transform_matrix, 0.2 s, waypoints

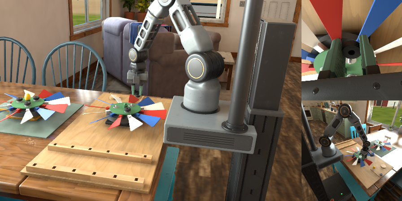R 373 -234 883, 1 -1 -100, -99 -11 0, 25. Base. Camera 78 1111 1353, 15 -92 -35, -98 -18 4
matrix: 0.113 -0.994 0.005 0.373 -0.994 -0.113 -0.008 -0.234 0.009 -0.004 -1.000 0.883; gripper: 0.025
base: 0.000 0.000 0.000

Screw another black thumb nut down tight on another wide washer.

matrix: 0.534 -0.845 0.007 0.379 -0.845 -0.534 0.000 -0.188 0.004 -0.006 -1.000 0.877; gripper: 0.000
